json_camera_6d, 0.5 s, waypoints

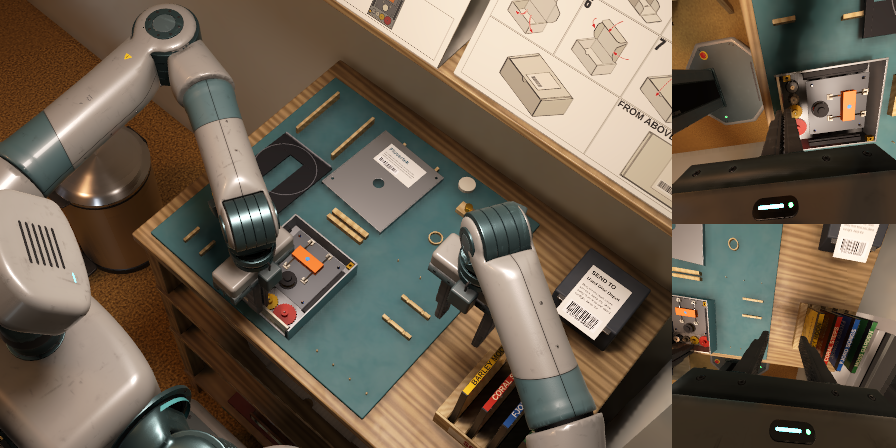R 183 145 1252, -3 51 86, 75 58 -31, 56. L -128 129 1412, -3 51 86, 67 -62 39, 3. Base. Camera 1331, 3 -51 -86
{"right": {"position": [0.183, 0.145, 1.252], "rotation": [0.662, -0.634, 0.400, 0.749, 0.584, -0.314], "gripper": 0.056}, "left": {"position": [-0.128, 0.129, 1.412], "rotation": [-0.737, -0.593, 0.324, 0.675, -0.625, 0.393], "gripper": 0.003}, "base": [0.000, 0.000, 0.000]}

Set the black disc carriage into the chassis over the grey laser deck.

{"right": {"position": [0.183, 0.145, 1.252], "rotation": [0.661, -0.634, 0.400, 0.749, 0.583, -0.314], "gripper": 0.056}, "left": {"position": [-0.128, 0.123, 1.402], "rotation": [-0.737, -0.594, 0.323, 0.675, -0.625, 0.392], "gripper": 0.016}, "base": [0.000, 0.000, 0.000]}
